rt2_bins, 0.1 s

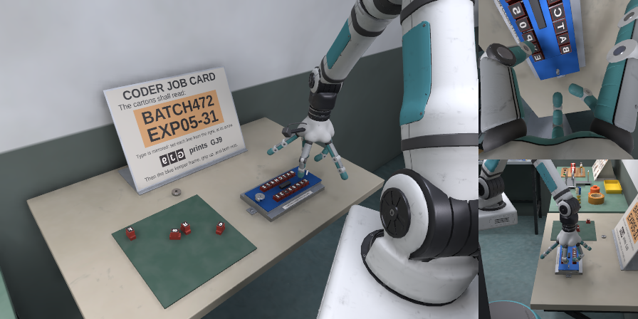R 309 -421 69, 0 0 -100, -6 -100 0, 64, tips 0 -68 147, 113 -37 129, 17 20 133, -16 20 133, -112 -37 129. Camera 174 427 604, 33 -77 -55, -90 -43 6

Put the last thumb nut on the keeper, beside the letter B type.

0 128 128 128 128 128 128 105 128 125 128 128 128 128 130 131 129 126 131 129 128 128 128
